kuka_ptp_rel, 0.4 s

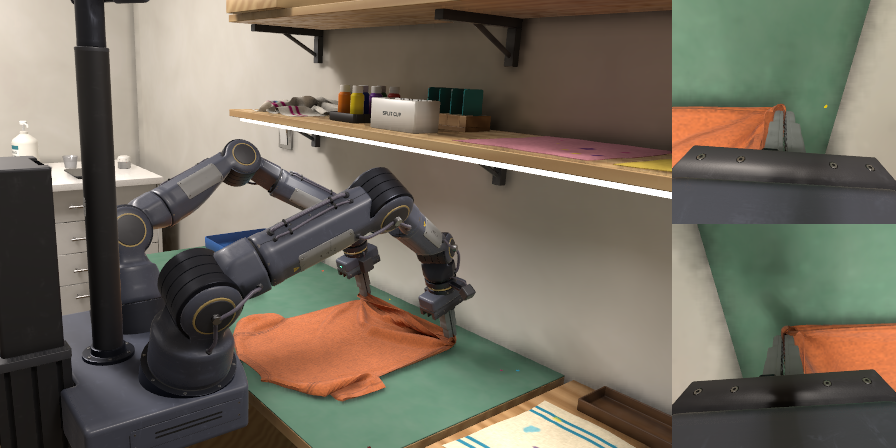R joints 3 65 12 60 -46 45 -62, 693 -162 42, 31 0 -95, -95 0 -31, 2. L joints 4 66 17 59 -50 47 -60, 695 151 42, 31 0 -95, 95 -1 31, 2. Torso joints 522. Base. Camera -308 -1040 615, 58 78 -24, 80 -59 4

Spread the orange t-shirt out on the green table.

R: PTP_REL {A1 -0.01, A2 0.23, A3 0.02, A4 -0.23, A5 0.03, A6 0.06, A7 -0.08}
R: GRIP(17.2)
L: PTP_REL {A1 0.06, A2 0.17, A3 0.01, A4 -0.19, A5 0.03, A6 0.04, A7 -0.14}
L: GRIP(17.2)
